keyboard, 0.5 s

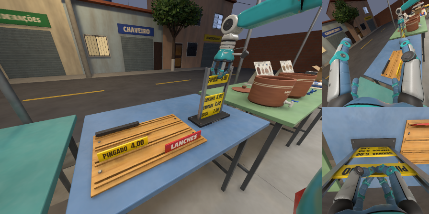R 299 96 569, -5 100 2, -95 -5 31, 4, tips 0 -7 122, 8 0 122, 0 11 122, -12 0 119. L -343 -57 74, 43 7 90, 86 -33 -39, 126, tips 0 73 123, 73 0 123, 0 -73 123, -73 0 123. Base. Head -37 25. Camera 339, 0 43 90, 100 0 0

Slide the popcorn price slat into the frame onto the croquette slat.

R> f55 x4 thumb -2 -10 9 index 14 -1 16 middle -1 15 17 ring -11 -1 9
